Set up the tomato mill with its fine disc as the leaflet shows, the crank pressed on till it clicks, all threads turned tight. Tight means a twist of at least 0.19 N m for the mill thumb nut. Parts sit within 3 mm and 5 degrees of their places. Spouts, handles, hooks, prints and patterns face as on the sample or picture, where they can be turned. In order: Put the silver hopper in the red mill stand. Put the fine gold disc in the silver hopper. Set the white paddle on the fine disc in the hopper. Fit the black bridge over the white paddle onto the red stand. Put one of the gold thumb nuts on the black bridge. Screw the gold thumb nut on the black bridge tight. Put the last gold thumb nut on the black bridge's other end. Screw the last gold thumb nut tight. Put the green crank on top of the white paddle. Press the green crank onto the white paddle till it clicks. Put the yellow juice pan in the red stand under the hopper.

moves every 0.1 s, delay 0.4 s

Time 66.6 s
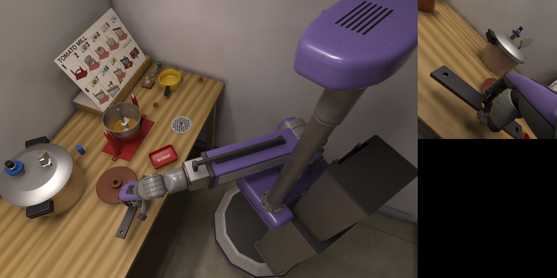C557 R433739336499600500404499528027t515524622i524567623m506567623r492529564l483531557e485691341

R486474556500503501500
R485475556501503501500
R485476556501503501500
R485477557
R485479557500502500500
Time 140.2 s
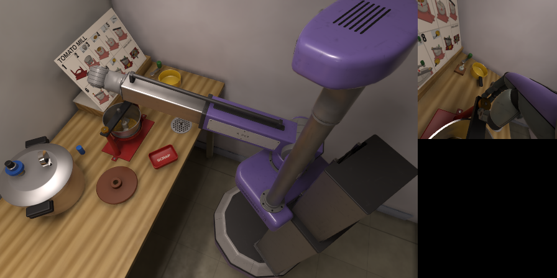C557 R420717451502600503560496580020t516530622i524565623m505565623r492529564l483531556e431671418

R502498500500500500500
hold
hold
hold
R501499500500500500500
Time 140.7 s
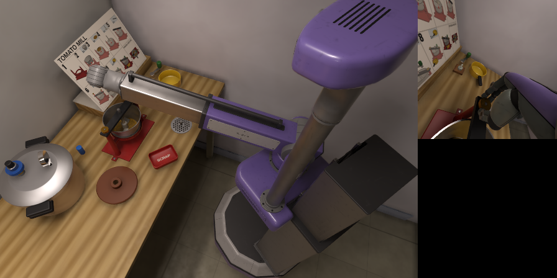C557 R420717452502600503561496579020t515529622i524564623m505565623r492529564l483531556e430671419

hold
hold
hold
R501499500500500500500
Rt505534483
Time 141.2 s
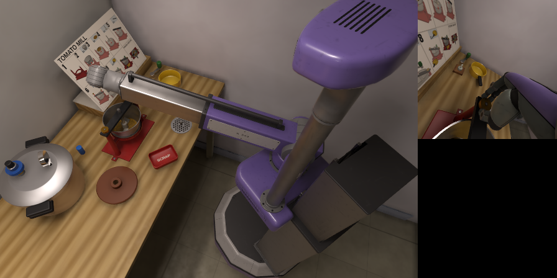C557 R420717452502600504562496579020t513530622i524564622m505566623r492529564l483531556e430671419

hold
hold
hold
R504498499499498500500t503520493i498490498m500488496r500500499
R505498499499497500500t500502500i500499500m500499500r500500499
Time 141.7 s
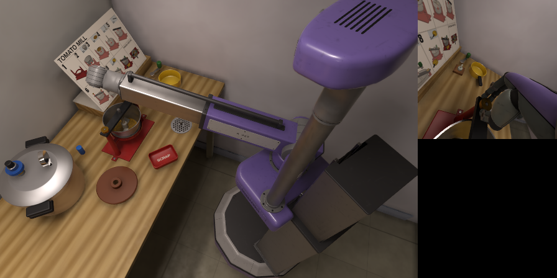C557 R420717452502600504562496579020t512530621i524564622m505566623r492529564l483531556e429672419

R505498499499497499500t499500500i500500499m500501500r499500500
R504498499500497499500t498500500i500500499r499500500
R503499500500497500500t499501499i499500500m500502500r500500499
R502499500500497500500t499500499i499500500m500502500r500500499
Rt499497499i500504500m500505500
Rt501493499i500510500m500507500r500501505l500500506
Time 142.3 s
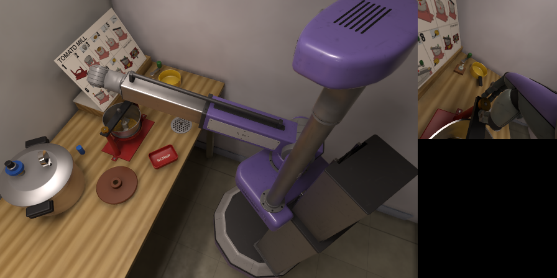C557 R421717451502600503559497581024t513527622i524566623m505567623r492529564l483531556e430671419

Rt502493499i500510500m501505499r499501506l500500505
Rt503497500i500505500l500501509
Ri500500501r499500506l500500504
R501499500500497501500t501500501i500499500r500500506l500500506
R501499500500493501500i500499500l500500505
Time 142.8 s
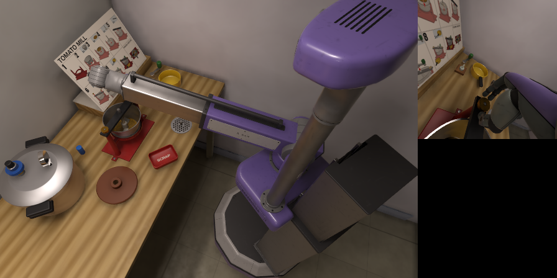C557 R421717452503600503556496582036t512522621i524573623m505574623r492529567l483531559e431671419

R501498499500488501500r500501503
R501498499500483501500l500501502
R501498500500480501500r500501501l500501502
R502499500500479500500
R502499500500479500500l500501502
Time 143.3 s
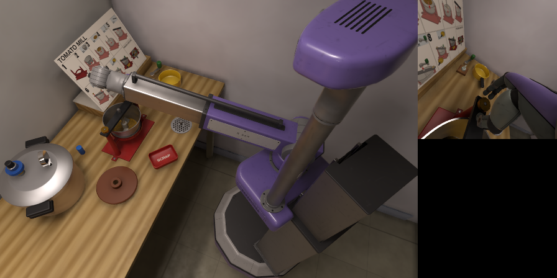C557 R421717452502600503552497586040t515520622i524575623m506575622r492530576l482531568e433671418

R502499500501479500500
R501498500501478501500
R501499500500479501500
R501499500500479501500
R502499500500479500500
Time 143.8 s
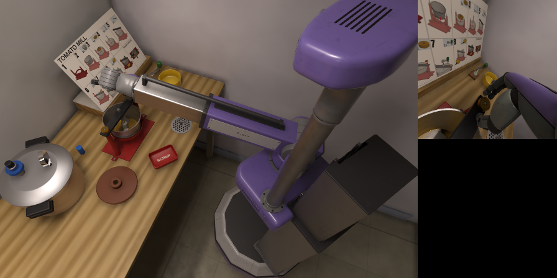C557 R421717451501600503521497598040t515520622i524575623m506575622r492531578l482532570e441672415

R502499499500479500500
R502499499500479501500
R502499500500479501500
R502499501500479501500
R501499500500479500500
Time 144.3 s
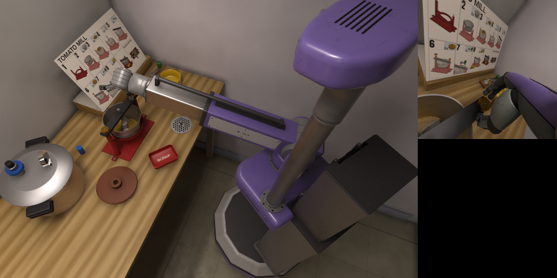C557 R421717451500600503485497599040t515520622i524575623m506575622r492531578l482532570e452672415

R501499500500479500500
R502499500500479500500
R502499500500479501500
R502499500500479501500
R501498501500479501500
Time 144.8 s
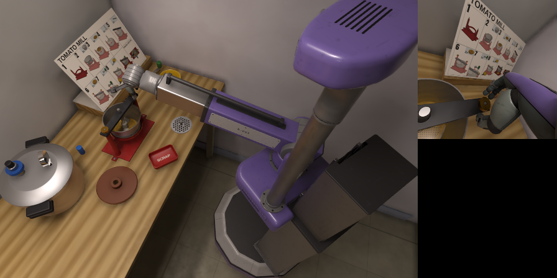C557 R421717451498600503452497588040t515520622i524575623m506575622r492531578l482532570e461672419

R501499500500479500500
R501499500500479500500
R502499500500479500500
R502498500500479501500
R502499500499479500500
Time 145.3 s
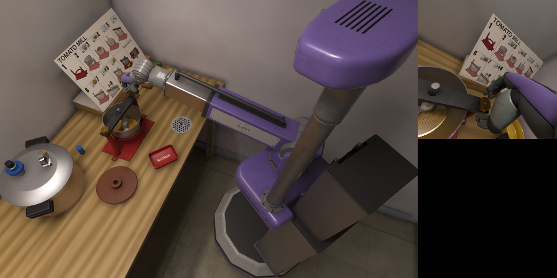C557 R421717451497600503425496566040t515520622i524575623m506575622r492531578l482532570e468672424

R501499500499479500500
R501499501500479500500
R502499500500478501500
R502499500500479501500
R502499500500480500500
